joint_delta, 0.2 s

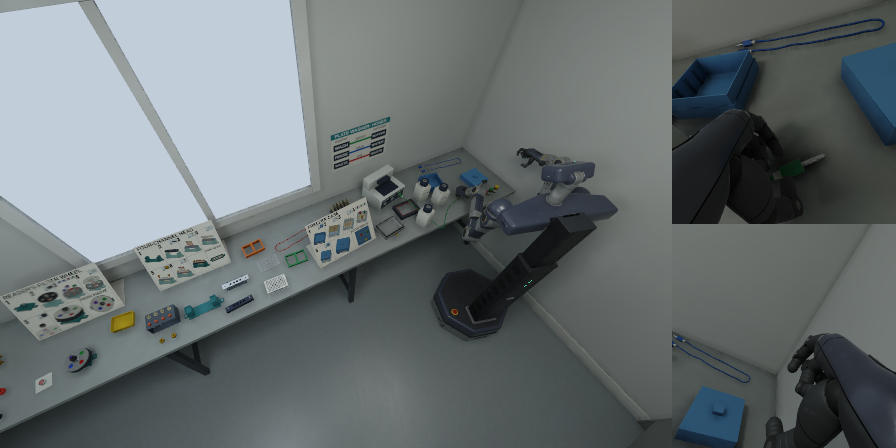R joints 23 43 0 115 38 -96 -3, 529 -231 333, 43 28 -86, 87 14 48, 36, tips 15 12 112, 15 82 113, 6 43 74, -10 40 66, -21 39 59. L joints -20 22 -8 82 -19 -67 67, 568 22 16, 18 -32 -93, -87 -49 0, 13, tips 18 -27 106, 17 -67 108, 6 -43 74, -10 -41 66, -21 -39 60. Torso joints 580. Base. Camera -683 1164 1580, 59 -10 -80, -18 -98 -1

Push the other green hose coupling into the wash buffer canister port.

R500500500500500500500501t499500500i500500500m500500500r500500499l500500500 L501493501482495522508500t499501501i500500500m500500500r500500500l500500500 B500500500
